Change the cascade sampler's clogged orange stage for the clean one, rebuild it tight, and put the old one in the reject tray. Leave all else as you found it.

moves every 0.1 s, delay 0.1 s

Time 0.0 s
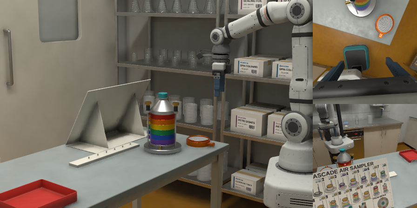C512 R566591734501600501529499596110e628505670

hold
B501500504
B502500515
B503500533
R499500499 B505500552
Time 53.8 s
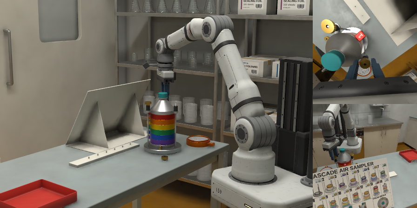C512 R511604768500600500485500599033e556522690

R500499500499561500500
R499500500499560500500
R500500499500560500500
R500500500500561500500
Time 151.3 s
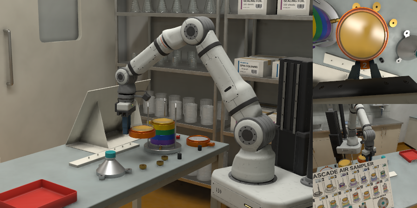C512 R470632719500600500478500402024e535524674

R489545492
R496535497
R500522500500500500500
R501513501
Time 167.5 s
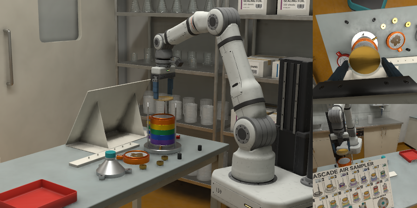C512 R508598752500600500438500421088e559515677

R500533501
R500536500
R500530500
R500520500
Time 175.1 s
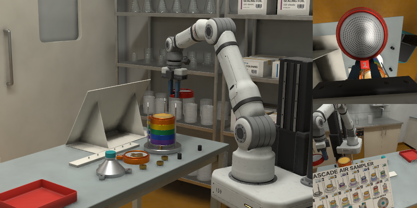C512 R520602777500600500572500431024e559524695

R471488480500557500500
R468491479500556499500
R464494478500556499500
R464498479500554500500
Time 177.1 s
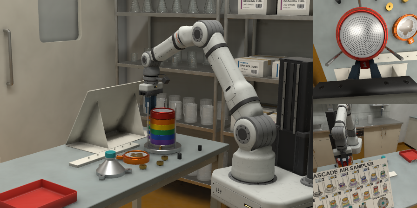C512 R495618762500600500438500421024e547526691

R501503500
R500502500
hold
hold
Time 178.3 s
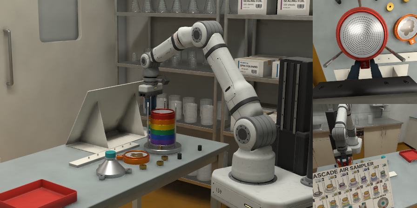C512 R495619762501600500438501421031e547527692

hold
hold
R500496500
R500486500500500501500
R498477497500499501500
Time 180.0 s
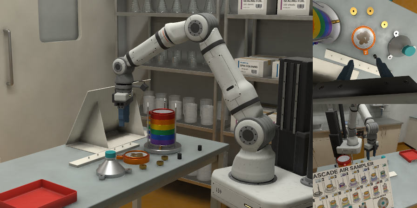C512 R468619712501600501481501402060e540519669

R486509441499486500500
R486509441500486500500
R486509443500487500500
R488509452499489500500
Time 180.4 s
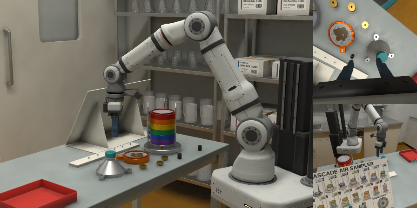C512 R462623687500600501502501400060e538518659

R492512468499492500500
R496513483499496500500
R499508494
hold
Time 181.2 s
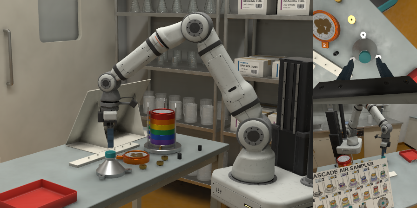C512 R459628675500600500511500401060e535519654

R500528500
R500523501
R500513500
R500505500
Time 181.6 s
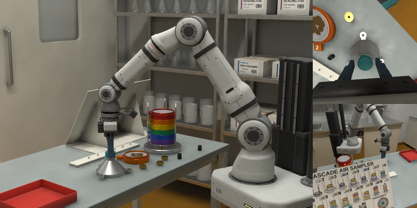C512 R459638675500600500512500401056e530522656

hold
R500499500500501500477
hold
R500500500500500500500
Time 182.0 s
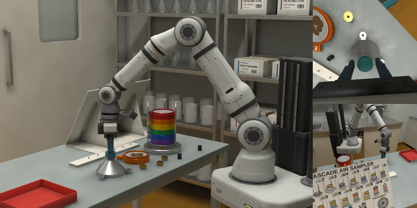C512 R459639675500600500511500401056e529522656

hold
hold
hold
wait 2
R500489500500500500490
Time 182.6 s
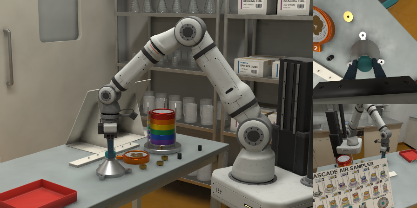C512 R459639674500600500511500401038e529522656

R501477501
R505466506500502500500
R511460512500504500500
R520459523500507500500
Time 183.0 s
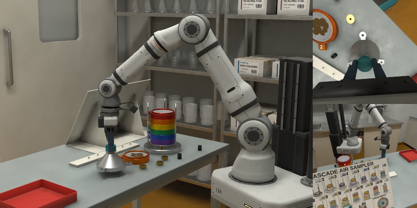C512 R460631675500600500510500400038e534519655

R528460532500510500500
R532463537500512500500
R533463537500513500500
R533463536500513499500
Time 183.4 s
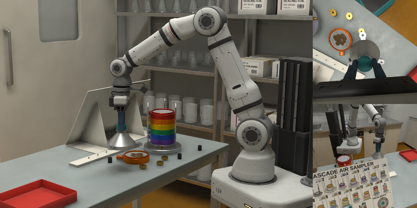C512 R470614688500600500496500400038e547513656

R533462537500512499500
R533463538501512499500
R532464538501513500500
R531466540500513500500
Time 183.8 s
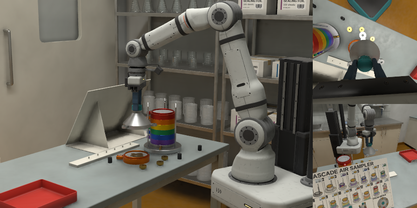C512 R484598703500600500478500402038e559509657

R530468543500513500500
R529472547500513499500
R527475550501513499500
R523481554501513499500
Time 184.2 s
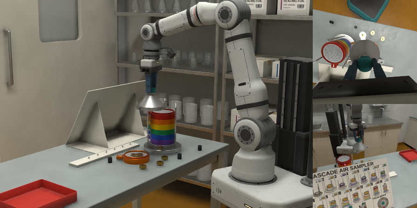C512 R497585721500600499459499409038e565508659

R520487556500513500500
R517496553500512500500
R513505546501510500500
R507514529501506499500
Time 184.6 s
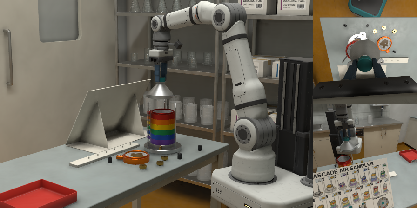C512 R506579744500600499443499418038e562511670

R502518513
R500513503500501500500
hold
hold
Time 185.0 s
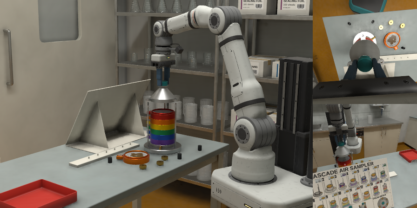C512 R508585752500600500438500421038e561514676

hold
hold
R500500499
R500502499
R500503499
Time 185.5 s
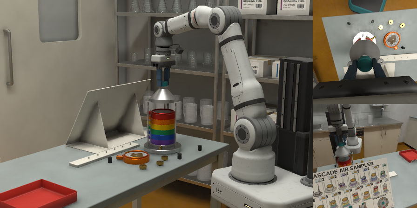C512 R508585751500600500438500421038e561514675

R500504499
R500505500
R500505500
R500505500
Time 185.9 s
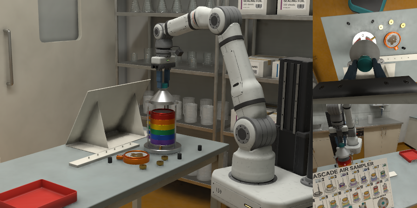C512 R508588751500600500438500421038e560514675

R500505500
R500505500
R500505500
R500505500
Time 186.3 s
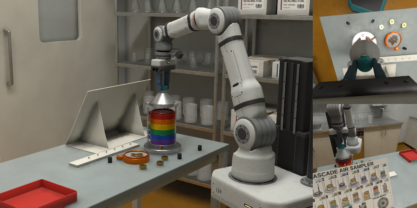C512 R508590751500600500438500421038e560514676

R500505500
R500505500
R500504500
R500504500
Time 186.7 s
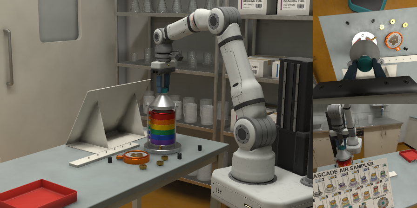C512 R508593751500600500438500421038e560514676

R500505500
R500505499
R500505499
R500505500
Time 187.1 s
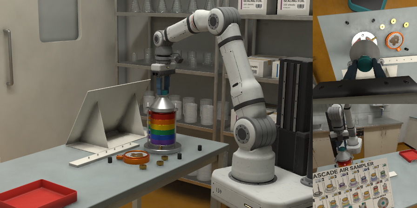C512 R508595751500600500438500421038e560514677

R500505500
R500505500
R500504500
hold
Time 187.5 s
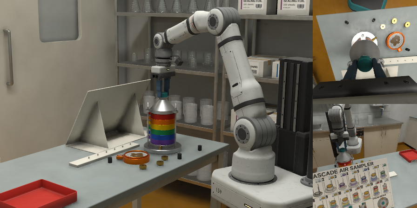C512 R508597751500600500438500421038e559515677

R500501500
hold
hold
R500501500500500500517
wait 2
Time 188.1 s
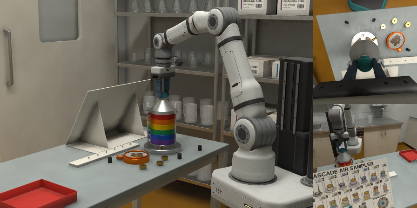C512 R508598751500600500438500421041e559515677

hold
hold
hold
R500493500
R500482499
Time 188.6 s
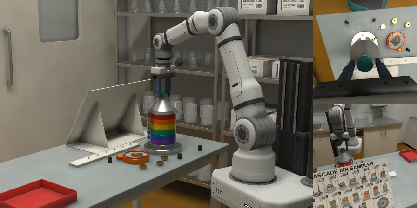C512 R508598751500600500438500421055e559515677

R503472499
R509468499500501500500
R521480498500502500479
R536504497500502500500
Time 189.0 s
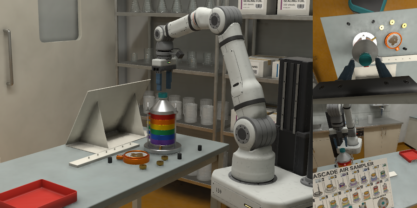C512 R510588751500600500438500422055e561513675

R545526496500503500500
R546539497500504500500
R541547497500504500500
R535553497500504499500
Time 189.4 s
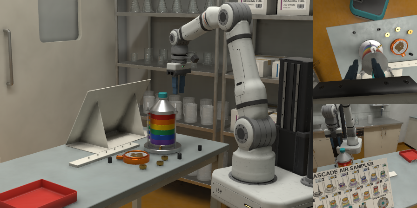C512 R527596749500600500434500424034e569510671

R530557497500504499500
R526558498500504500500
R525557498501504500500
R524556498501504499500
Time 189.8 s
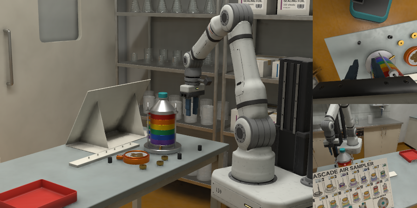C512 R540619748500600499430499428034e570512675

R518548498
R511536499500501500500
R505521499500501500500
R502509500
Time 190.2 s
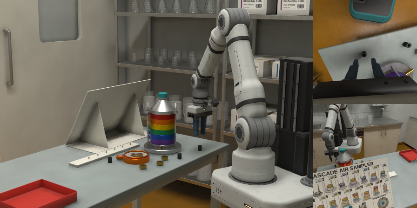C512 R548640747500600500428500431034e569516685

R500502500
hold
hold
R500511500500500500496
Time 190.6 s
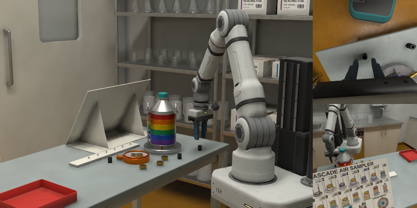C512 R548642747500600500427500431034e569516686

R500523500
R500527500
R500523500
R500514500
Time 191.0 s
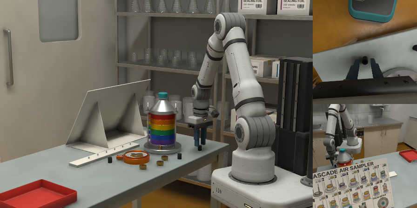C512 R548651747500600500427500431030e567519691

hold
hold
R500499500500500500481
hold
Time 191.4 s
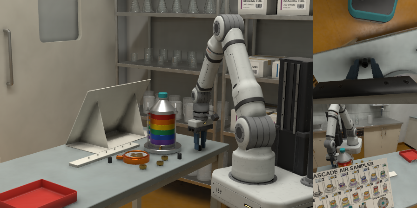C512 R548653747500600500427500431030e567521693

hold
hold
hold
hold
R500500500500500500494
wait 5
R500489500
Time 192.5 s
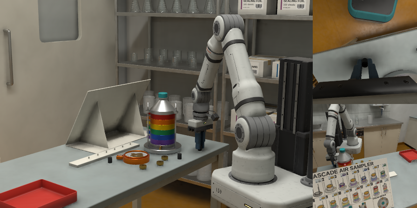C512 R548653747500600500427500431015e567521693

R499477499
R497463499501499500500
R495454498500498500500
R489446497500497500500
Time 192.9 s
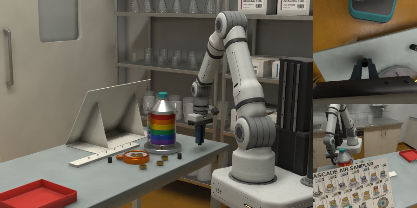C512 R548645747500600500428500431015e568517687

R482443495499496500500
R477442494499495500500
R474443494499495500500
R470445492500495500500
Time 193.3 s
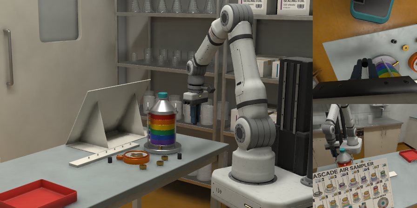C512 R541621746500600500431500427015e571511673

R466449491500495500500
R465457491499496501500
R468468493499497501500
R478489495500498500500
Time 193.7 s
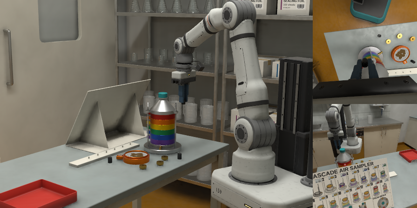C512 R528599742500600500437500423015e570509666

R489507497500498500500
R496511500
hold
hold
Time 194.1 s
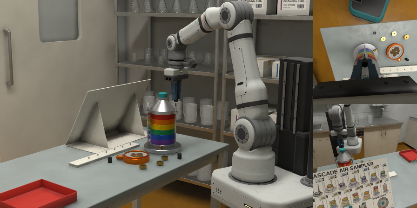C512 R522598741500600500439500421015e568509666

hold
hold
R500501499
R500503499
R500505500
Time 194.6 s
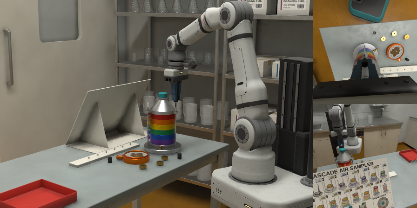C512 R522599741500600500439500421015e568509666

R500506500
R500505500
R500505500
R500505500
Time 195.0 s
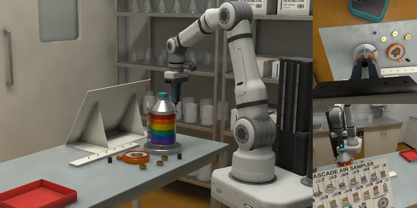C512 R522601741500600500439500421015e568509667

R500506500
R500506500
R500506500
R500505500
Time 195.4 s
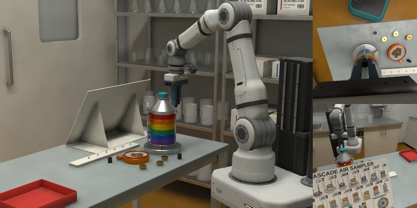C512 R522604741500600500439500421015e568510668

R500505500
R500505500
R500506500
R500506500
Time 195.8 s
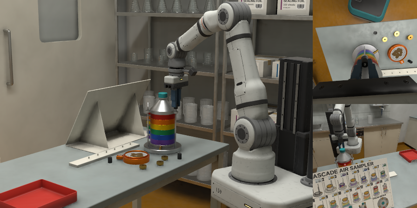C512 R522606741500600500439500421015e567510668

R500506500
R500505500
R500504500
hold
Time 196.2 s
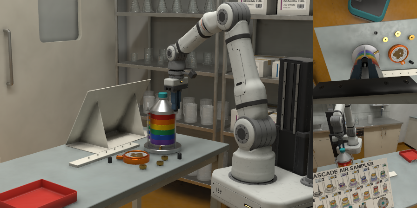C512 R522608741500600500439500421015e567510669

hold
R500501500500500500515
hold
hold
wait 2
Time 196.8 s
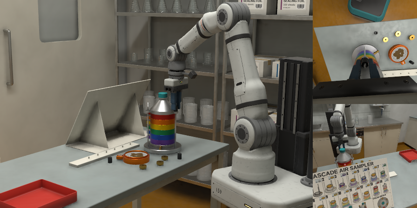C512 R522609741500600500439500421024e566510669

hold
R500493500
R500482500
R499472496500498500500
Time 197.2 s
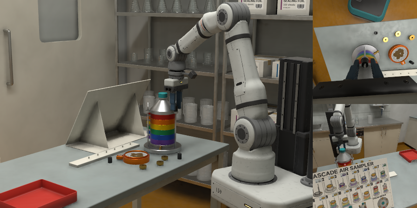C512 R522608741500600500439500421030e567510669

R497467490500494500500
R495478477500484500504
R492500462500471500500
R493524456500459500500
